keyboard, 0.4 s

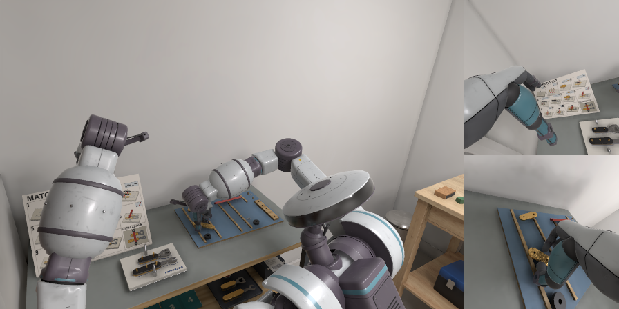R -105 872 1173, 1 100 2, 31 -3 95, 17, tips 24 32 133, 26 85 135, 9 54 93. L -366 434 792, -11 97 23, 71 24 -67, 119, tips 22 14 152, 30 -130 154, 6 -130 154. Base. Camera 884, 1 40 92, 100 -3 0

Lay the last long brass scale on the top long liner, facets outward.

R> x7 thumb 0 4 0 index 1 -6 0
